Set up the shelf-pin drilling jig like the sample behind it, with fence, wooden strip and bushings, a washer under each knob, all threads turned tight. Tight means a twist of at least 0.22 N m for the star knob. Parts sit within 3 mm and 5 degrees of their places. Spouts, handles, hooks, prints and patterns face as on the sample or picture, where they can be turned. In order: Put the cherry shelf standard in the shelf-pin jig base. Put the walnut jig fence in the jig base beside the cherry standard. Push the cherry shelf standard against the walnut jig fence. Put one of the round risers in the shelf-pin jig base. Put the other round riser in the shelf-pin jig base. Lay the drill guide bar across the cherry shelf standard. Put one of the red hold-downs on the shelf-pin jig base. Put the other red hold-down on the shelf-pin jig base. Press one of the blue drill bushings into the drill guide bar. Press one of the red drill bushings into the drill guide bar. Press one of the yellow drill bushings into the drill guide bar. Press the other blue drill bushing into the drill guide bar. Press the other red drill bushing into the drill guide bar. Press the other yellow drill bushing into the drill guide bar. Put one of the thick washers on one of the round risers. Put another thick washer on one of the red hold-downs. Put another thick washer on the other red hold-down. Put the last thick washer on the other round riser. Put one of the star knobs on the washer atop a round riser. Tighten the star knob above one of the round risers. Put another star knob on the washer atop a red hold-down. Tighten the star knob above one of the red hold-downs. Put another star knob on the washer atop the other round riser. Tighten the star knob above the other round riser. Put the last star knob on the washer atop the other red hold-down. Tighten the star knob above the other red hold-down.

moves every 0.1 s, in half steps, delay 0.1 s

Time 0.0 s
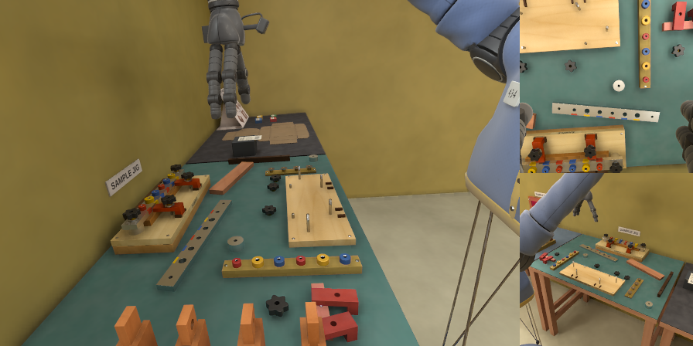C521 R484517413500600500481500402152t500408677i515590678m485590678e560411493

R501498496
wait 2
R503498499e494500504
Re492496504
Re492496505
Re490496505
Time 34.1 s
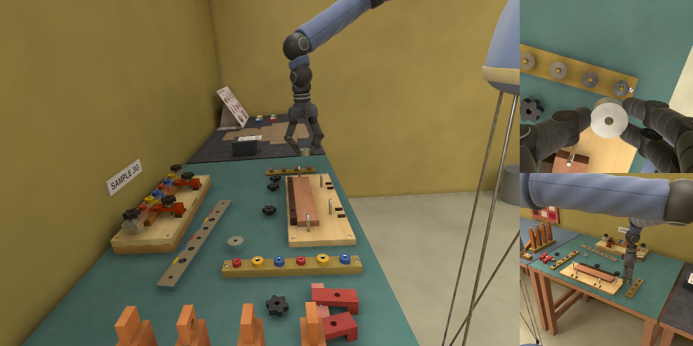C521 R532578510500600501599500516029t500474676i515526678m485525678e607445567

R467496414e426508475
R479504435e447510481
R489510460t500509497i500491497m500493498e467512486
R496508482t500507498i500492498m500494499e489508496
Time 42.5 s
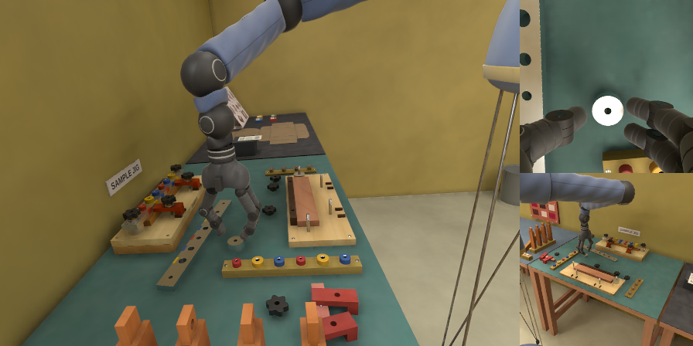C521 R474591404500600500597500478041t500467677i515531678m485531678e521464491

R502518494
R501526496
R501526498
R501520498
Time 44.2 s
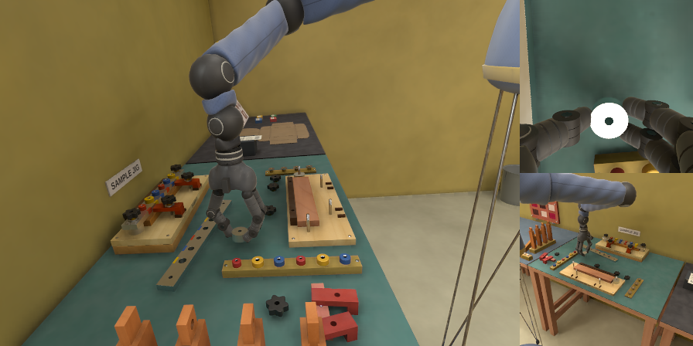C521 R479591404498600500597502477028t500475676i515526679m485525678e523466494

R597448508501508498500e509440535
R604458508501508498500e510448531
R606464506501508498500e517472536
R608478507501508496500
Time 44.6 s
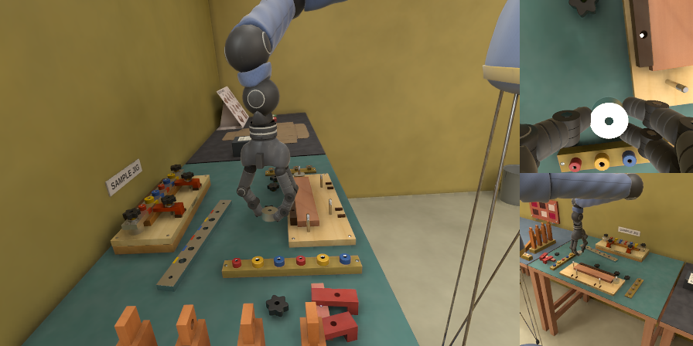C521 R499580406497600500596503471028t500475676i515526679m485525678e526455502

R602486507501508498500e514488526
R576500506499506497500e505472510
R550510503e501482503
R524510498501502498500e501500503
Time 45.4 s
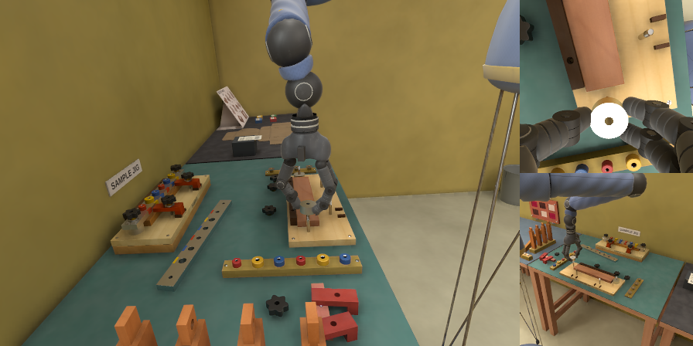C521 R520580408499600500594501466028t500475676i515526679m485525678e528451506

R501500498501500498500
R499502497503500497500
R499504497
R501504498503500499500
R503506499
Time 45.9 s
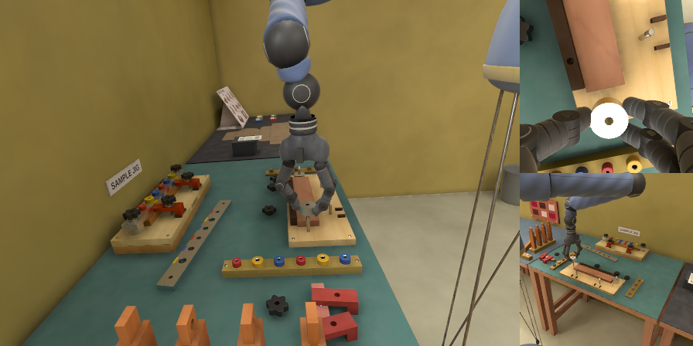C521 R519581408500600501594500466028t500475676i515526679m485525678e527451505

R501506498501500498500
R501508498
R503508497
R503510497
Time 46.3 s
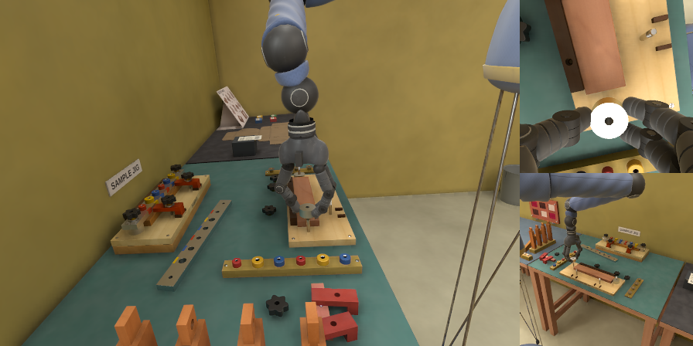C521 R519583408501600501594499466028t500475676i515526678m485525678e527453504

R501508498
R501508498
R501508498
R503510499
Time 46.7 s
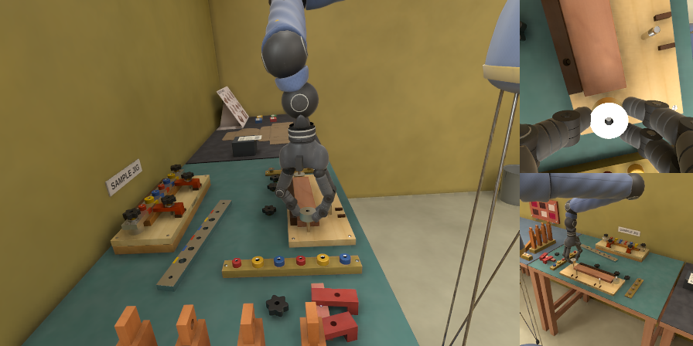C521 R519585408501600501594499466028t500475676i515526678m485525678e527455504

R503510499
R503510497
R501508498
R501508498
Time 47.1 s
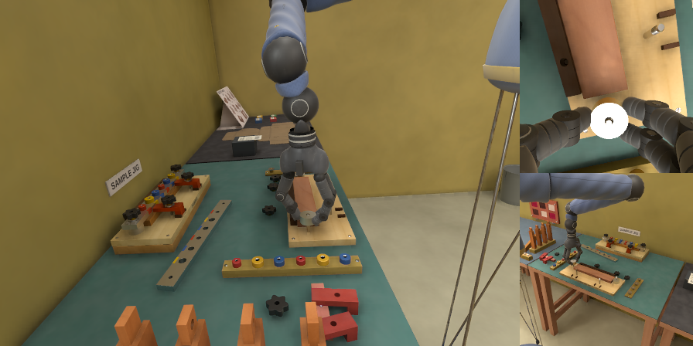C521 R519588408501600501594499466028t500475676i515526678m485525678e527457504

R503508499
R503508499
R501508498
R501510498
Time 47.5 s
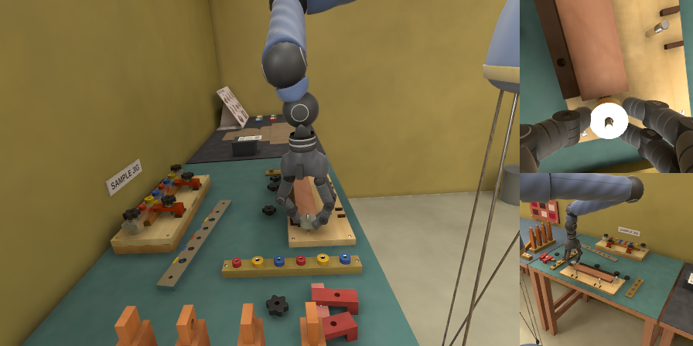C521 R519590408501600501594499466028t500475676i515526678m485525678e527458503

R503508499
R503508497
R503508499
R501510498
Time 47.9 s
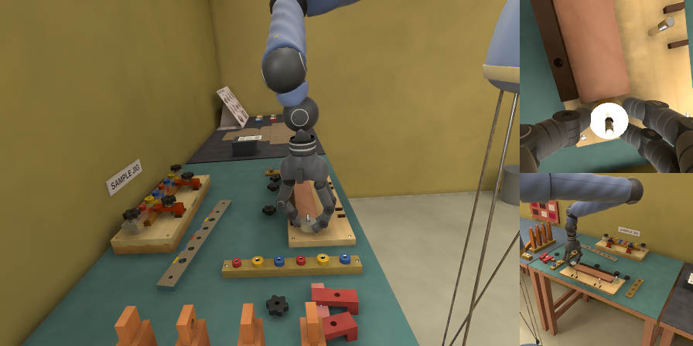C521 R519593408501600501594499466028t500475676i515526678m485525678e527460503

R501508498
hold
hold
hold
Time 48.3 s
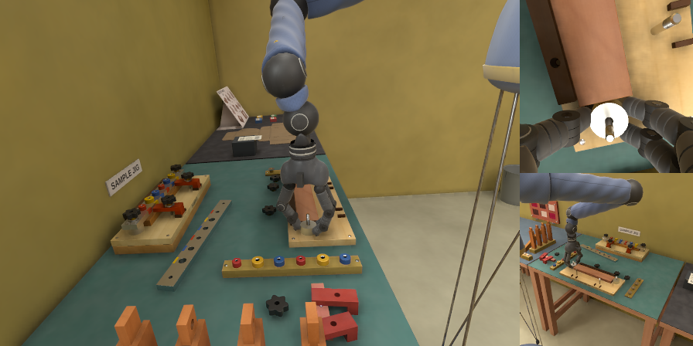C521 R519595408501600501594499466030t500474676i515527679m485525678e527462503

Rt500509497i500491497m500493498
Rt500503499i500497499m500498499
Rt500499500i500501500m500501500
Rt500498500i500502500m500502500
Rt500497500i500503500m500503500
Rt500497500i500504500m500503500
Rt500497500m500503500
Ri500501500
R503486497t500495500i500503500m500505500
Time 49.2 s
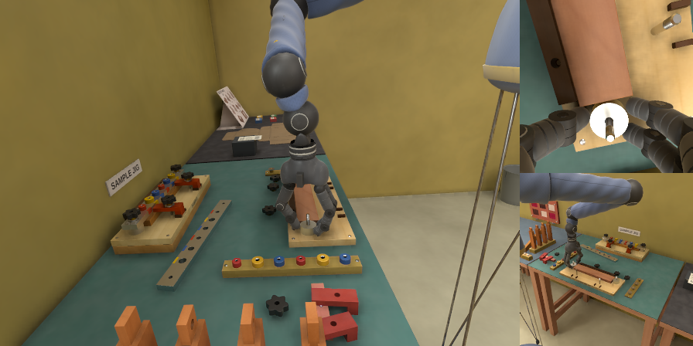C521 R519595408501600501594499466037t500470677i515531679m485529678e527461503

R501466498m500504500
R492444499501512498500e500464511
R476428502499532497500i500501499e505456517
R461428503498550495500t500499500e510460525
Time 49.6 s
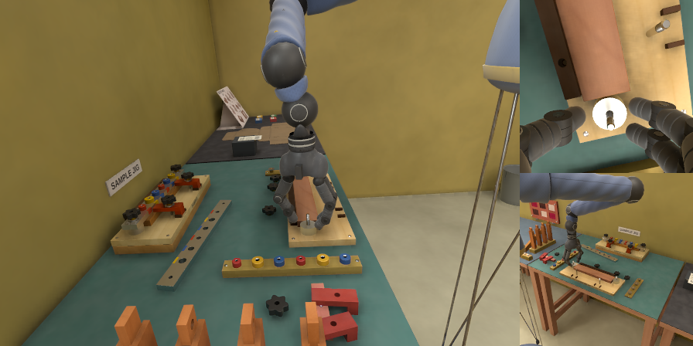C521 R518586408502600501591499460045t500466677i515534679m485533678e527454505

R454444505496562494500e514474526
R449462507496566494500
R449474507495566496500
R449480507495566496500
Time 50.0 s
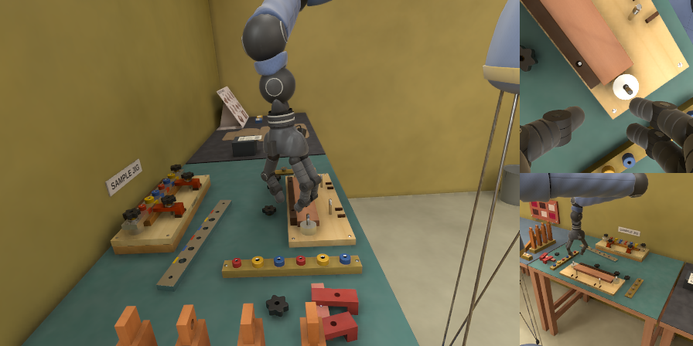C521 R509576409505600497568494427046t500465677i515534678m485533678e530451509

R451486506494566498500
R450488503494566500500
R449492505494566500500e519514524
R451494506494566500500e518514521
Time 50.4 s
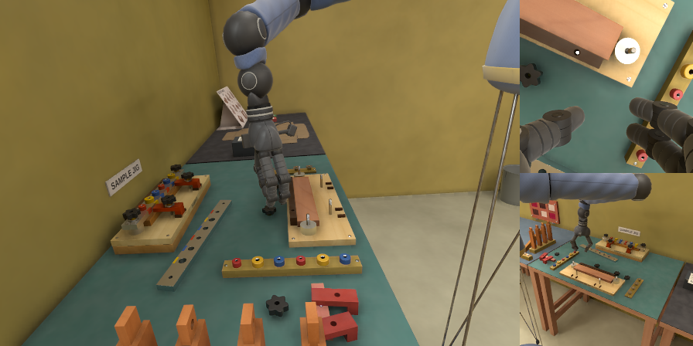C521 R497573411504599490524489404046t500465677i515534678m485533678e533454514

R451496506493566502500e520520522
R453500506494566504500
R451500506494566504500
R452504504494566504500
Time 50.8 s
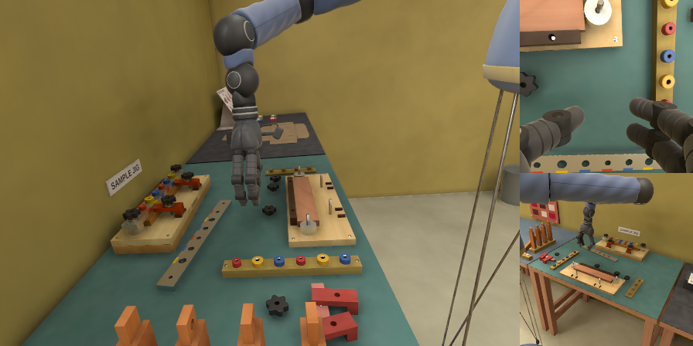C521 R486572413497599484475484404046t500465677i515534678m485533678e537457518

R449504505494566504500e509524505
R452506504495566507500e506522502
R452508504497566508500e501524496
R454512505497566508500e498530489
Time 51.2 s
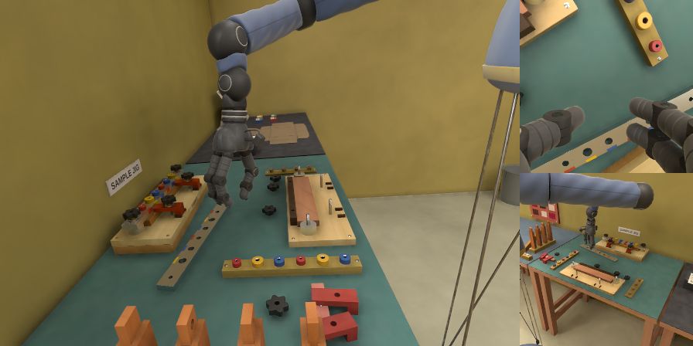C521 R474574414486598484433479429046t500465677i515534678m485533678e538462518

R453514502497566508500e493530483
R453516502499566508500e486526474
R450518503499566508500
R451526501499564508500
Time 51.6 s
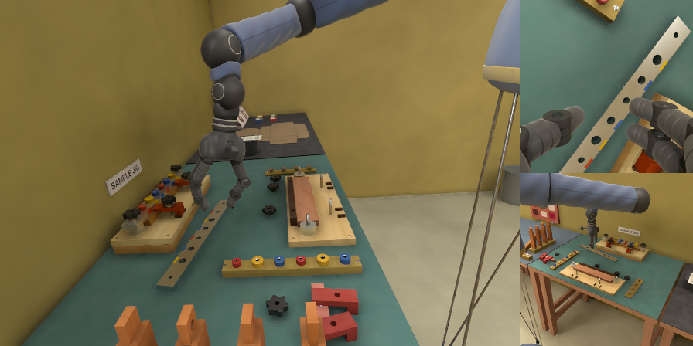C521 R462578416475597493406474476046t500465677i515534678m485533678e535469512

R454536503501564509500
R461536501504552508500e477532451
R477536500502534505500e484524462
R490526498501518503500
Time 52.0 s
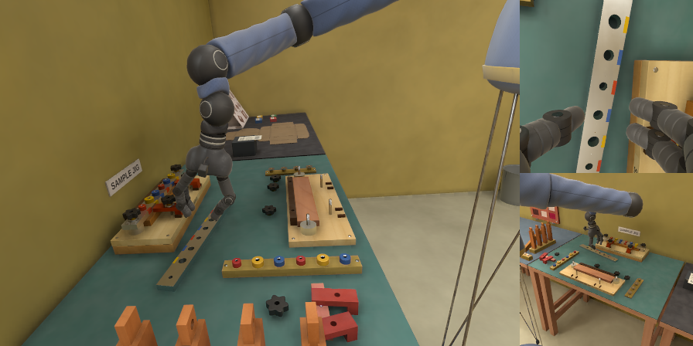C521 R453585417470595504406470514046t500465677i515534678m485533678e531475504

R499510497
hold
R503498497
hold
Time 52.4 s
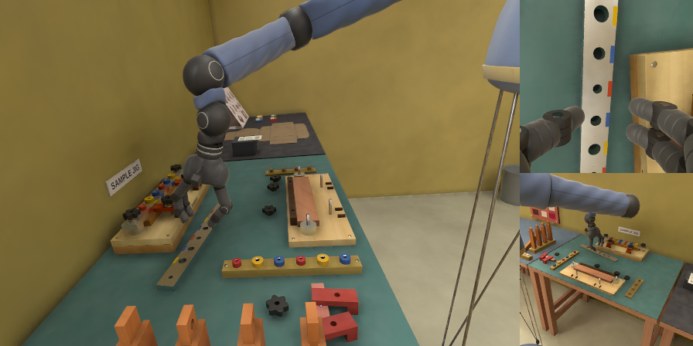C521 R451588417470595506407469521046t500465677i515534678m485533678e531477502

R501506498
R500520500502500501500
R501530498
R501532498
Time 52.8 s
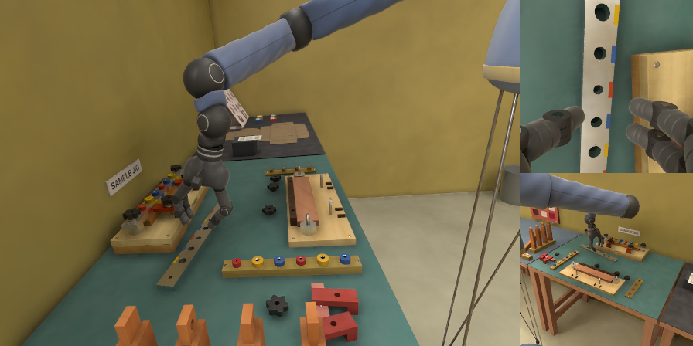C521 R451591417470595507407469521046t500465677i515534678m485533678e531478501

R501524498500500500500t500501500i500499500
R504514499498500495500
R508508496497500486500
R510506497496500477500
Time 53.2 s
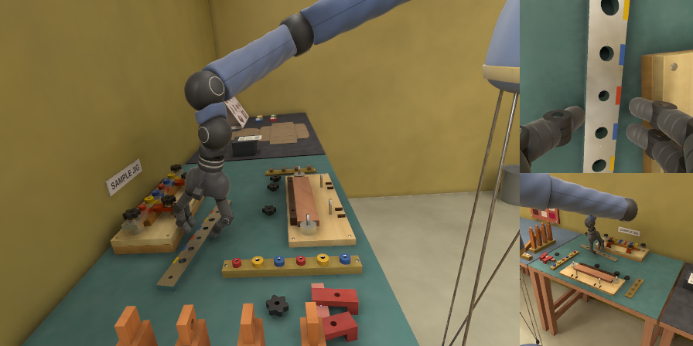C521 R451597417471596506407470521046t500465677i515533678m485533678e531482500

R510508495495500473500t500499500
R510508495495500473500e482498468
R510506495494500475500t500497501
R511506498497500480500m500498500
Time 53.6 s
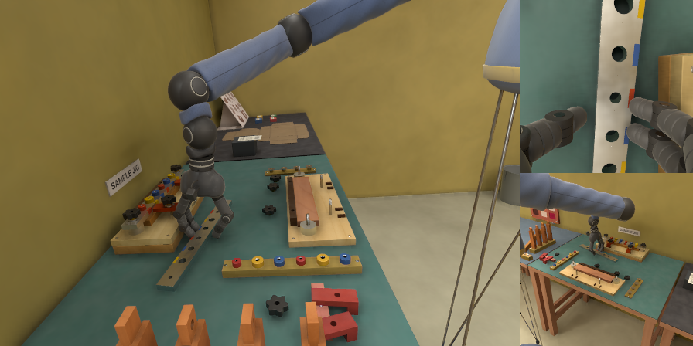C521 R453598417489599503403489522045t500467676i515534678m485535678e528482495

R511510498498500487500t500508500i500500501m500499500
R510512497t500512500m500499500
Rt500502500i500499500
Rt500502498i500494498m500495499
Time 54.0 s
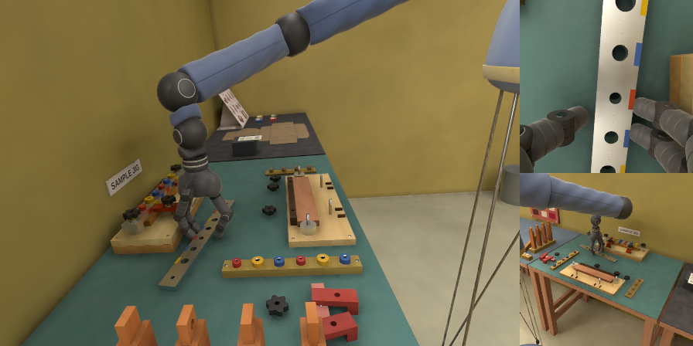C521 R455599417499600501402498522044t500471677i515537679m485536678e526482492

R501504498500500500500t500501498m500494499
Rt500505498i500491499m500491499
Rt500506499i500492499m500492499
R503496499t500506499i500492499m500492499
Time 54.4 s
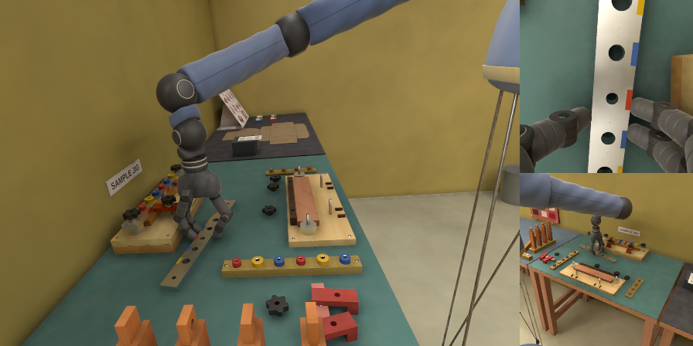C521 R454599417499600500402499522038t500473675i515533677m485533677e526482491

Rt500507499
Rt500508498i500492499m500493499
Rt500509497m500492498
Rt500506498i500495499m500495499
Rt500501500i500499500m500499500
Rt500498500i500501500m500501500
Rt500497500i500503500m500503500
Rt500497500i500503500m500503500
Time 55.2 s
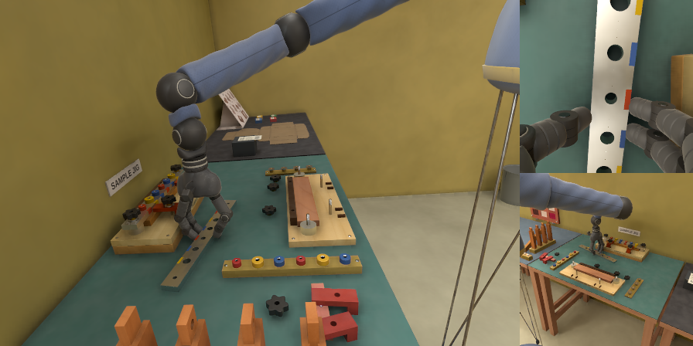C521 R455599417499600500402499522037t500472676i515533678m485532678e526482491

hold
R501498496i500502500m500501500
Ri500502500
R501492496
R503480499e491472501
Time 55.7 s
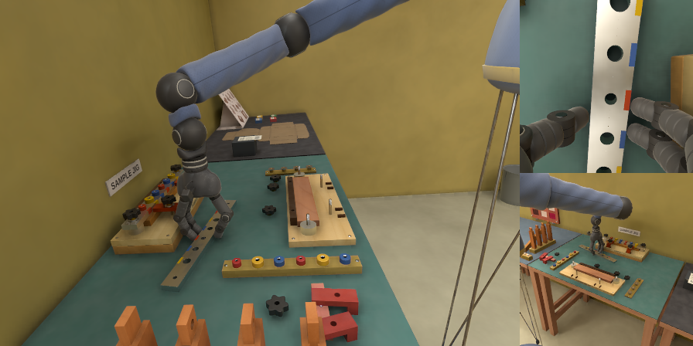C521 R455599417499600500402499522043t500470676i515536678m485534678e526482491

R503468499t500496500i500499500m500499500e487456502
R503460499i500498500e490464503
R503468497t500496500
R503482499
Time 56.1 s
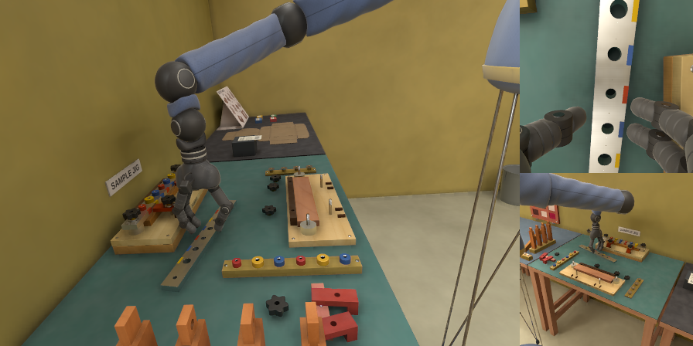C521 R455593416499600501402498522046t500466676i515535678m485534678e525475492

hold
hold
hold
R497496501
R495496507500502500500t500506499i500495499m500495499
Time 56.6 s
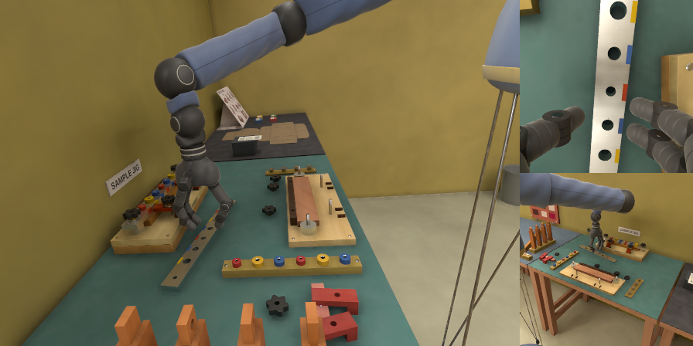C521 R455592417499600500402499522046t500465676i515534678m485534678e525474493

Rt500501500i500498500m500498500
R500498500500502500500t500507499i500494499m500494499
Rt500498501i500500501m500501501
hold
